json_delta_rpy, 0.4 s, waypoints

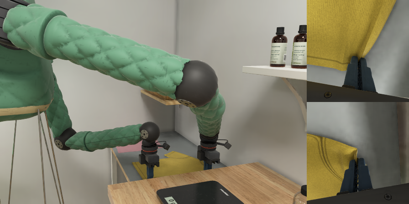R 781 -164 832, 0 -1 -100, 0 -100 1, 4. L 545 -94 816, 0 -5 -100, 0 -100 5, 3. Base. Camera 207 -1131 1360, 32 93 -18, 95 -32 0

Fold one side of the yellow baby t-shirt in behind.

{"right": {"position": {"x": -0.3, "y": 21.8, "z": 28.0}, "rotation": {"roll": 0.5, "pitch": 0.1, "yaw": 0.1}}, "left": {"position": {"x": -0.1, "y": 5.3, "z": 8.2}, "rotation": {"roll": -4.5, "pitch": 0.0, "yaw": 0.0}, "grip": 0.00}, "base": {"forward": -0.1, "left": -0.5, "turn_left": 0.0}}
